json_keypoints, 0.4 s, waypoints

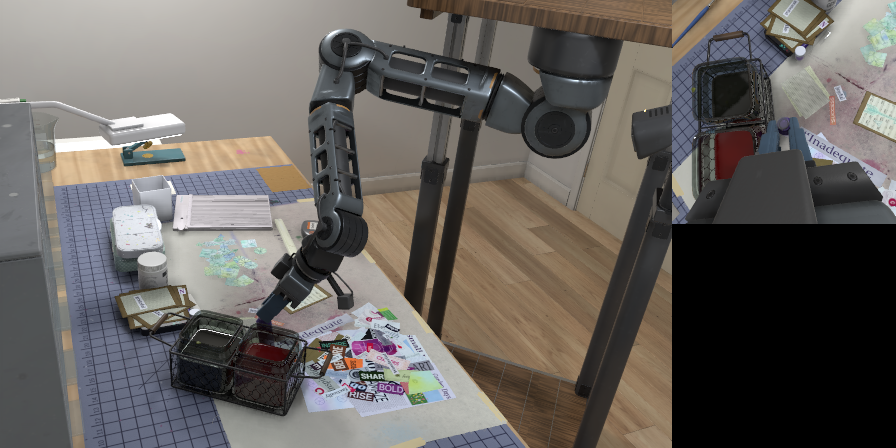R 649 -401 107, 9 -54 -84, -99 -17 1, 17. Camera 1564 50 850, -82 -30 -48, -38 92 8
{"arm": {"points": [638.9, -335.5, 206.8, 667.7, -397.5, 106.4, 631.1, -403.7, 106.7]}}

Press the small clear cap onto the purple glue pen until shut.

{"arm": {"points": [637.3, -324.3, 195.5, 659.8, -398.3, 103.3, 640.0, -401.7, 103.4]}}
